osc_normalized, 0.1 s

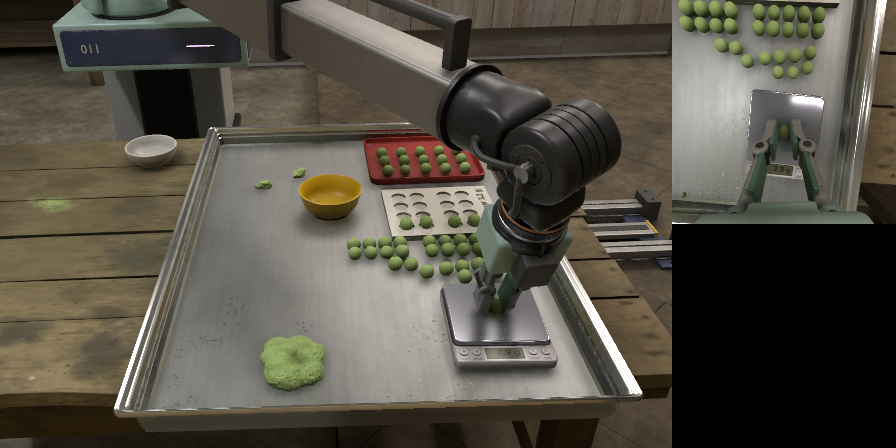R 816 532 44, -36 -4 -93, -10 99 0, 16. Camera 1375 340 494, -85 3 -53, 4 100 -2

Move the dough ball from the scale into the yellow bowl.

[0.000, 0.000, 0.000, 0.000, 0.000, 0.000, 0.72]
